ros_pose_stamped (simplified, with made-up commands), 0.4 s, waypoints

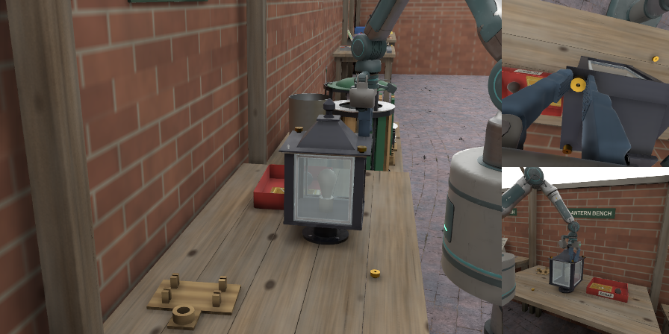R 423 -352 303, 0 -1 -100, -2 100 -1, 23. Base. Camera 169 1271 684, 34 -90 -29, -94 -35 -1
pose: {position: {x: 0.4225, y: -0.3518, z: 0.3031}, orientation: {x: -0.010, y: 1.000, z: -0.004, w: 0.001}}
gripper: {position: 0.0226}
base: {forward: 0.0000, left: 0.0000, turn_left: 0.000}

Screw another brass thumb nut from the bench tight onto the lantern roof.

pose: {position: {x: 0.4318, y: -0.3529, z: 0.3036}, orientation: {x: 0.380, y: 0.925, z: -0.002, w: 0.003}}
gripper: {position: 0.0194}
base: {forward: 0.0000, left: 0.0001, turn_left: 0.000}
